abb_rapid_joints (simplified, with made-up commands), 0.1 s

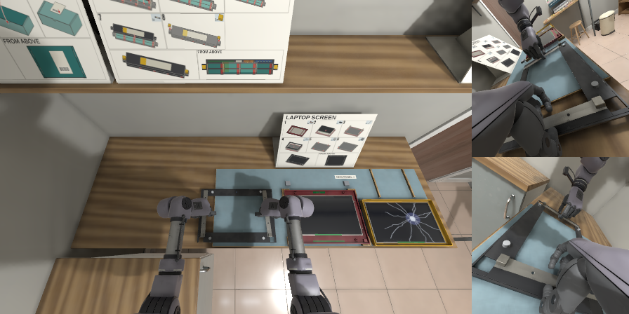R joints -3 -4 88 31 -82 -83, 349 -147 13, -5 -2 -100, 19 98 -3, 16, tips 15 24 108, 23 68 110, 5 44 75, -11 40 66, -27 38 60. L joints -4 -4 89 32 -80 -80, 350 149 12, -5 2 -100, -24 97 3, 16, tips 16 -24 108, 23 -68 110, 5 -44 74, -11 -40 66, -27 -38 60. Torso joints 675. Base. Head 0 64. Camera 222 0 917, 43 0 -90, 0 -100 0
T_ROB_R: MoveAbsJ [-3.2,-4.0,88.2,31.3,-81.6,-82.6], v10, fine, tool0;
T_ROB_R: g_MoveTo 16.4;
T_ROB_R: Set_thumb [15.4,24.5,108.2];
T_ROB_R: Set_index [22.8,68.2,109.9];
T_ROB_R: Set_middle [5.0,43.6,74.6];
T_ROB_R: Set_ring [-11.3,40.1,66.3];
T_ROB_R: Set_little [-27.0,37.6,59.8];
T_ROB_L: MoveAbsJ [-3.7,-3.5,88.7,31.7,-80.0,-80.0], v10, fine, tool0;
T_ROB_L: g_MoveTo 16.5;
T_ROB_L: Set_thumb [15.8,-24.3,108.0];
T_ROB_L: Set_index [22.8,-68.0,109.8];
T_ROB_L: Set_middle [5.0,-43.6,74.5];
T_ROB_L: Set_ring [-11.3,-40.0,66.4];
T_ROB_L: Set_little [-27.0,-37.6,59.7];
Set_torso [674.9];
Set_base [0.0,0.0,0.0];
Set_head [0.0,64.2];

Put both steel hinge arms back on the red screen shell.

T_ROB_R: MoveAbsJ [-3.2,-4.0,88.2,31.4,-81.5,-82.6], v10, fine, tool0;
T_ROB_R: g_MoveTo 5.2;
T_ROB_R: Set_thumb [15.4,33.1,108.2];
T_ROB_R: Set_index [21.8,59.4,109.4];
T_ROB_R: Set_middle [5.0,43.9,74.7];
T_ROB_R: Set_ring [-11.3,40.8,66.2];
T_ROB_R: Set_little [-27.1,36.8,59.7];
T_ROB_L: MoveAbsJ [-3.7,-3.6,88.7,31.8,-80.0,-80.0], v10, fine, tool0;
T_ROB_L: g_MoveTo 5.1;
T_ROB_L: Set_thumb [15.3,-33.0,108.5];
T_ROB_L: Set_index [21.8,-59.2,109.3];
T_ROB_L: Set_middle [5.0,-44.2,74.4];
T_ROB_L: Set_ring [-11.3,-40.0,66.6];
T_ROB_L: Set_little [-27.1,-37.6,60.0];
Set_base [0.0,-0.2,0.0];
